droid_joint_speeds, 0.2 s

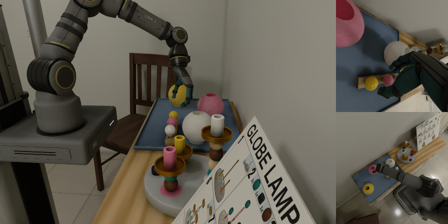R joints -70 32 -44 99 -4 64 73, 415 177 118, -34 1 -94, 65 -72 -24, 48, tips 13 9 105, 17 70 105, 3 70 105. Torso joints 505. Base. Camera 479 -659 410, -12 92 -38, 99 12 -3

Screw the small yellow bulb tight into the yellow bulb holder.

[-0.02, 0.07, 0.08, 0.08, 0.01, -0.13, 0.02, 0.40, 0.000, 0.000, 0.000, 0.000, 0.000, 0.000, 0.000, 0.000, 0.000, 0.000, 0.000, 0.000, 0.00]
